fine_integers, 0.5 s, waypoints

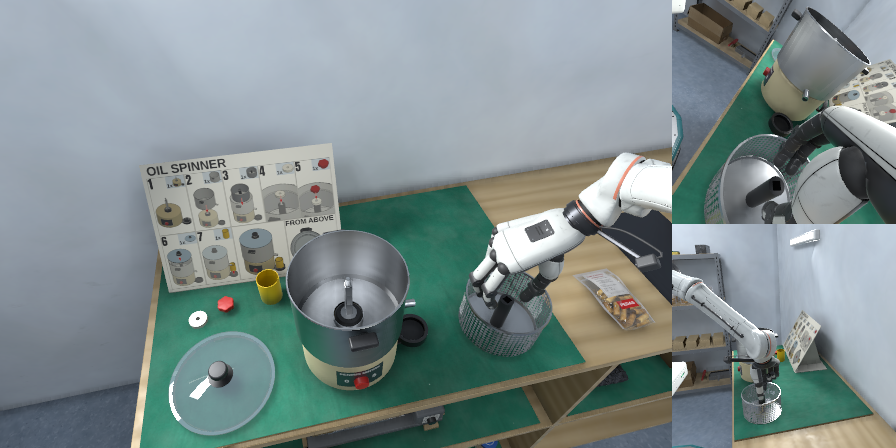R 582 -121 111, 0 0 -100, 3 100 0, 48, tips 21 31 177, 34 101 178, 9 101 178, -14 57 94, -30 56 85. Base. Camera 147 224 789, 70 -2 -71, -7 -100 -4
58237,-12074,11057,-423,-31403,-28,4799,2132,3136,17683,3363,10054,17831,900,10077,17808,-1410,5710,9380,-3013,5567,8458,0,0,0

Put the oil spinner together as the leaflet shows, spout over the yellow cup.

58237,-12074,8257,-431,-31448,-17,4389,2129,3266,17681,3360,9891,17800,900,9826,17755,-1407,5715,9435,-3035,5520,8508,-32,4,0
